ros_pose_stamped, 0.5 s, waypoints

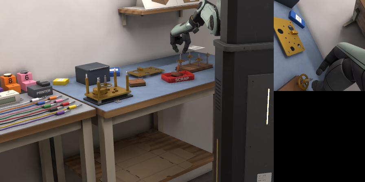R 708 30 102, 35 -10 -93, 60 79 14, 6, tips 19 38 148, 21 74 150, 8 53 89, -13 48 79. Base. Camera -1268 537 510, 95 -14 -29, -15 -99 -4
pose: {position: {x: 0.7085, y: 0.0304, z: 0.1024}, orientation: {x: 0.327, y: 0.927, z: 0.010, w: 0.185}}
gripper: {position: 0.0063}
thumb: {thumb_x: 0.0192, thumb_y: 0.0381, thumb_z: 0.1485}
index: {index_x: 0.0210, index_y: 0.0744, index_z: 0.1499}
middle: {middle_x: 0.0078, middle_y: 0.0526, middle_z: 0.0892}
ring: {ring_x: -0.0135, ring_y: 0.0484, ring_z: 0.0793}
base: {forward: 0.0000, left: 0.0000, turn_left: 0.000}

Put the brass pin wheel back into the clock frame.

pose: {position: {x: 0.7067, y: 0.0317, z: 0.0738}, orientation: {x: 0.324, y: 0.928, z: 0.010, w: 0.185}}
gripper: {position: 0.0071}
thumb: {thumb_x: 0.0192, thumb_y: 0.0376, thumb_z: 0.1485}
index: {index_x: 0.0211, index_y: 0.0748, index_z: 0.1501}
middle: {middle_x: 0.0082, middle_y: 0.0523, middle_z: 0.0888}
ring: {ring_x: -0.0135, ring_y: 0.0492, ring_z: 0.0789}
